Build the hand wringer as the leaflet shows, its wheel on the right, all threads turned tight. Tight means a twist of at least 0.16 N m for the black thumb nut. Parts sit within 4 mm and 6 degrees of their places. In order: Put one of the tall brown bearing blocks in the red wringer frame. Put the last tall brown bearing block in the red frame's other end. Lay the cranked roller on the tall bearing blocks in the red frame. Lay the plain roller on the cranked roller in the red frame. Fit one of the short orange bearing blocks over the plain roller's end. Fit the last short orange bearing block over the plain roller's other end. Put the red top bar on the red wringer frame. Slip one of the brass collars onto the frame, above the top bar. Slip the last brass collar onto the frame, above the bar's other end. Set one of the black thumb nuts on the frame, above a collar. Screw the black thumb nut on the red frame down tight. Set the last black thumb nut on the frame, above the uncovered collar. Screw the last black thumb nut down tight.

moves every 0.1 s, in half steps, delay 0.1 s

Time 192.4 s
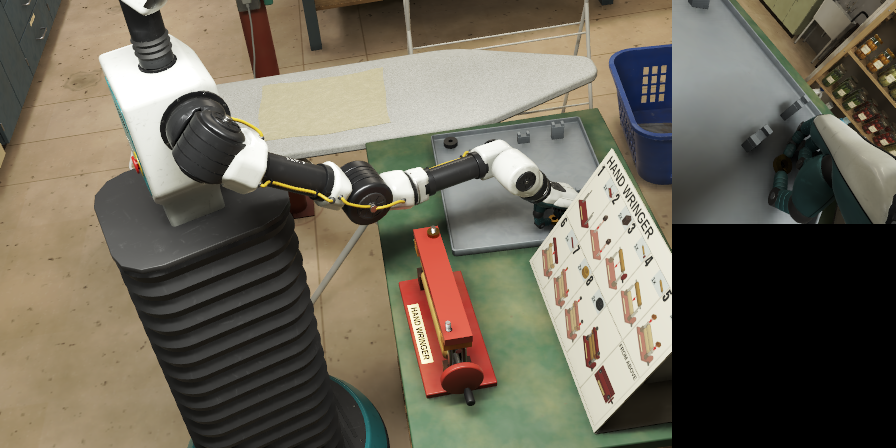C541 R569821594500600500593500537008t518530607i518563608m506544566r490541559l479540553e470762565

R496470501m500501499r500501499l500501499
R495444497
R487422491
R476410477498502500500
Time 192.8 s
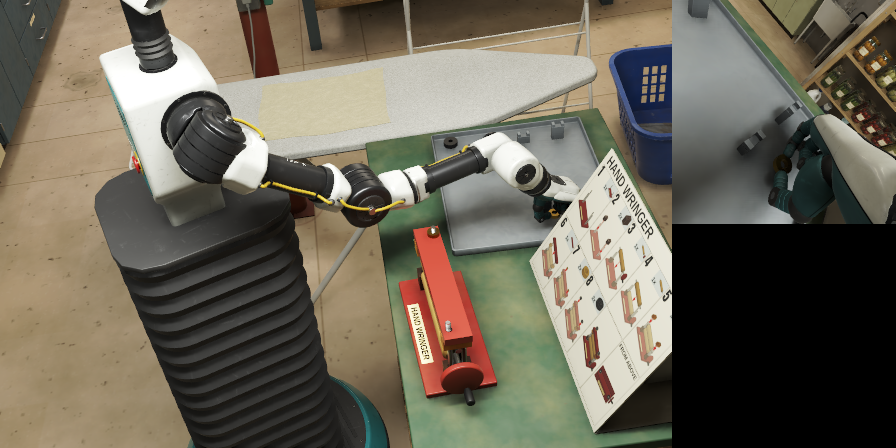C541 R569815594500600500593500537009t518530607i518563608m506545565r490542558l478541552e469763565

R462408462496506501500
R453418452497508503500
R448426447497508503500
R451440450497506503500
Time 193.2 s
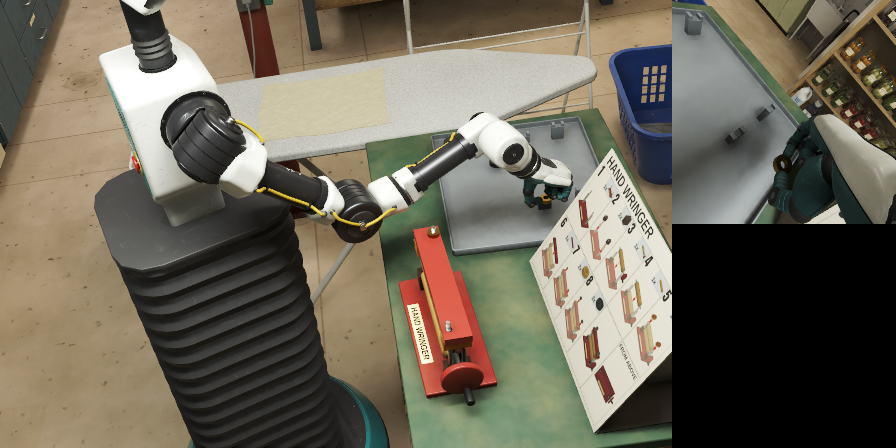C541 R560797585499600498595501533009t518530607i518563608m506545565r490542558l478541552e463770559

R458452457497506503500
R472468472
R484484487
hold
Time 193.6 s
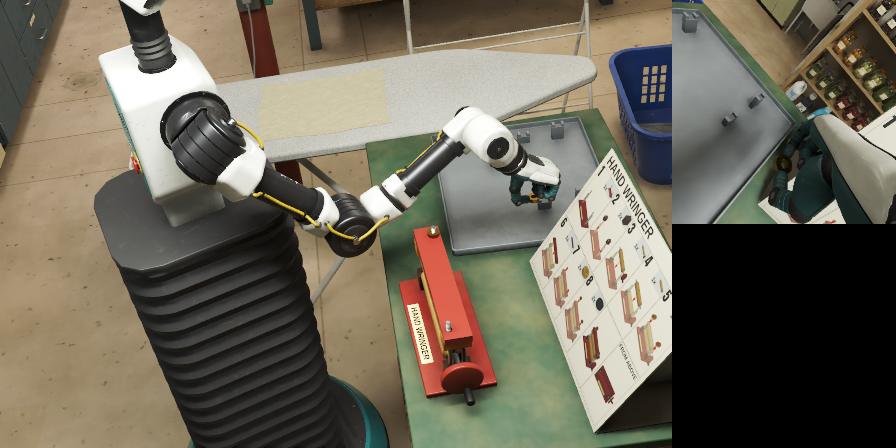C541 R554791578498600497595503530009t518530607i518563608m506545565r490542558l478541552e461773555

hold
hold
B499500496
B496501483
B492502466
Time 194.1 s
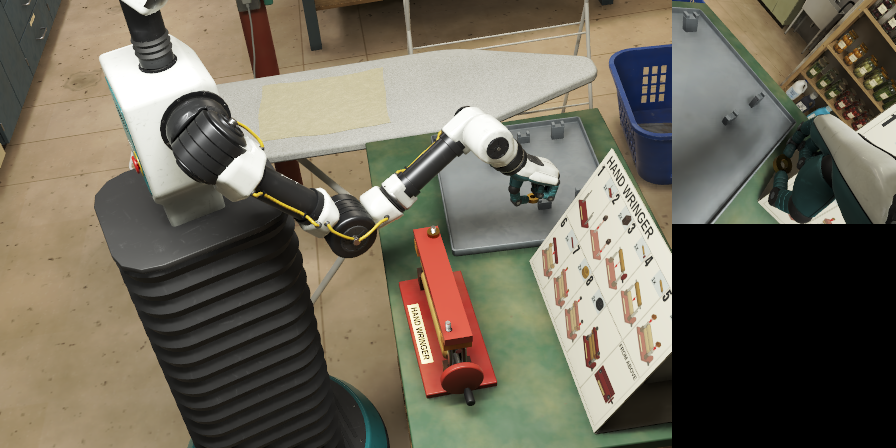C541 R554791578498600497595503530009t518530607i518563608m506545565r490542558l478541552e461773555

B489503449
B486503438
Ri500495498r499501499 B485503433
B485503433
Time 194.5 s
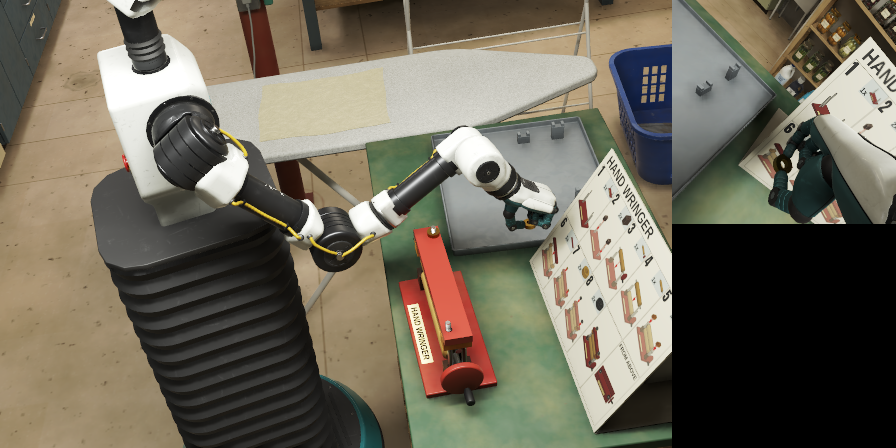C541 R546791551497600497599503514009t518530607i518563608m506545565r490542558l478541552e449773542

B487503439
B489503451
B492502466
B496501484
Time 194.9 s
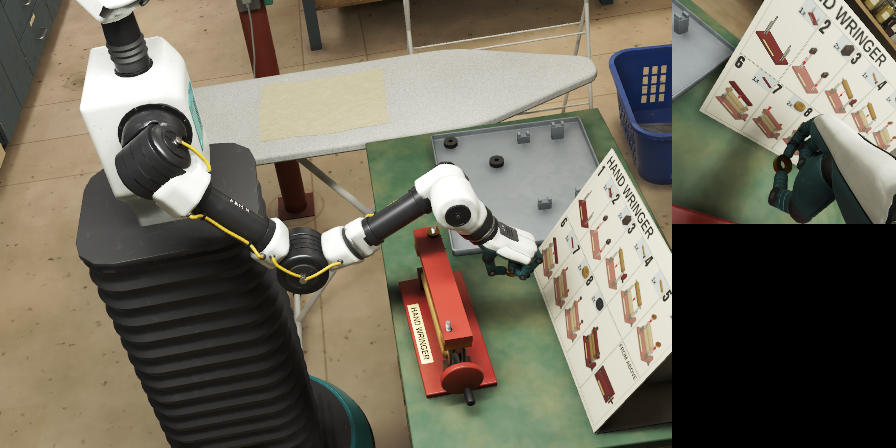C541 R535791527497600498600503499009t518530607i518563608m506545565r490543557l478541552e440773534

hold
hold
hold
R498496501
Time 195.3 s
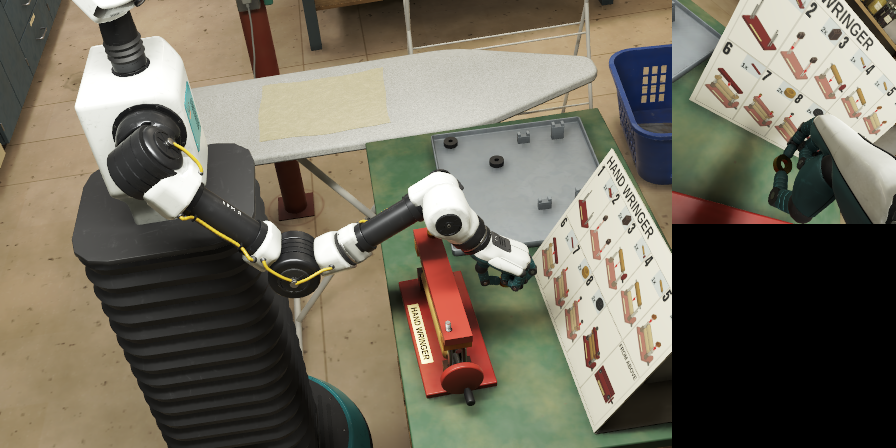C541 R533791523497600498600503497009t518530607i518563608m506545565r490543557l478541552e438773533

hold
hold
hold
hold
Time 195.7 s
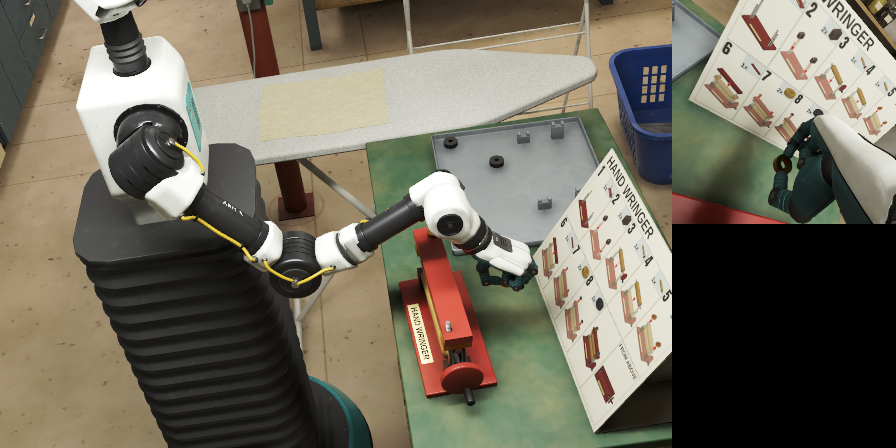C541 R533791523497600498600503497009t518530607i518563608m506545565r490543557l478541552e438773533

hold
hold
R486484490503498501500
R472470475
R457456457506498501500t499502499i501494497
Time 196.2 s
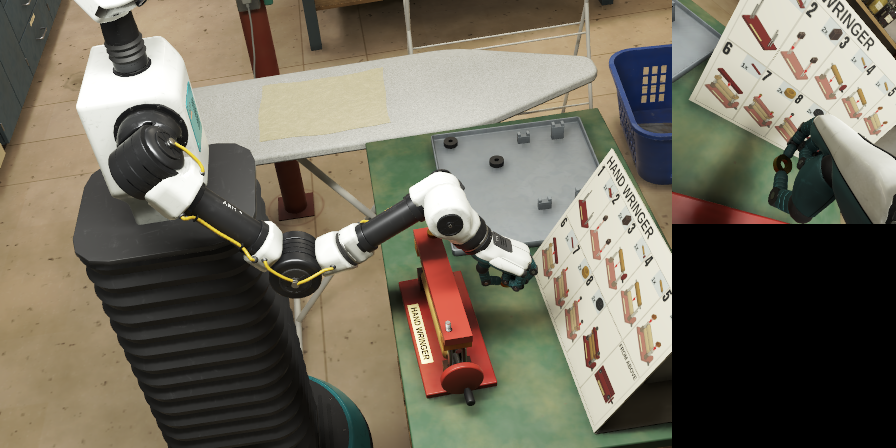C541 R532789522497600499600503497009t518530607i518563608m506545565r490543557l478541552e437773530

R445448445507500500500
R435438435506504498500
R429436432502506499500
R426436432499510498500
